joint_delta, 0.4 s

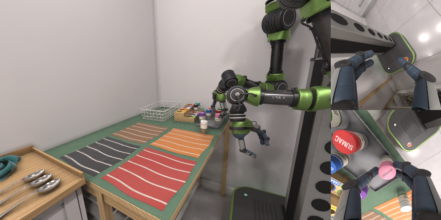R joints -44 -12 121 -40 -99 -109, 352 -59 851, 0 0 -100, -79 62 0, 30, tips 0 -23 145, 12 24 146, -12 25 147. L joints 7 -34 127 -15 -98 -150, 148 239 808, -60 -22 -77, 51 64 -58, 53, tips 0 35 146, 12 -34 146, -12 -34 146. Torso joints 632. Base. Camera 217 912 1127, 45 -86 -25, -89 -45 -4

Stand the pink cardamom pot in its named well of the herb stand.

R501523564488435442485t500511497i500491497m500489497 L500500500500500500501t500500500i500500500m500500500
